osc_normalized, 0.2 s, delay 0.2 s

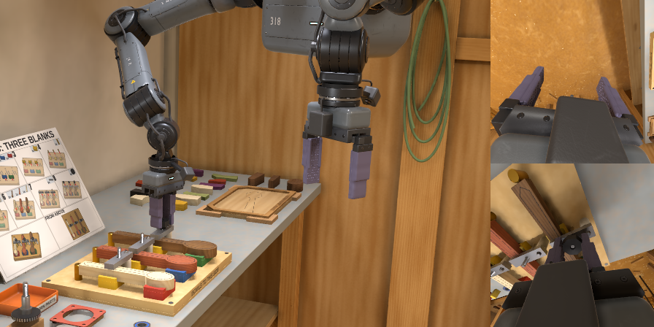R 268 -244 956, 0 0 -100, -94 -34 0, 32. L 317 378 1194, 0 0 -100, 0 -100 0, 94. Base. Camera 1069 1159 1456, -58 -78 -22, -81 59 4

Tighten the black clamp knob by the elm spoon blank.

[-0.002, -0.001, -0.001, -0.001, 0.000, -0.668, 1.00, 0.000, 0.000, 0.000, 0.000, 0.000, 0.000, -1.00, 0.000, 0.000, 0.000]
